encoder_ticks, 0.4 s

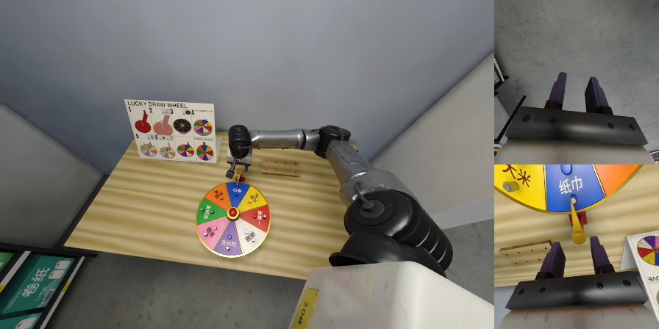R joints 31 59 -40 112 -116 95 103, 440 -361 138, 1 1 -100, 89 45 1, 44. L joints 80 74 -97 131 76 -79 -1, 360 330 187, 0 0 -100, -86 -51 0, 34. Torso joints 419. Base. Head -56 57. Camera 199 -58 736, 31 -46 -83, -83 -56 0
2403,2721,1597,3326,732,3133,3216,44,2953,2891,941,3544,2913,1147,2040,34,419,0,0,2048,1411,2692

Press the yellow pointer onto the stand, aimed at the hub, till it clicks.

2391,2887,1669,3411,874,3126,3200,70,2953,2892,941,3544,2912,1148,2040,34,420,0,0,2048,1411,2692
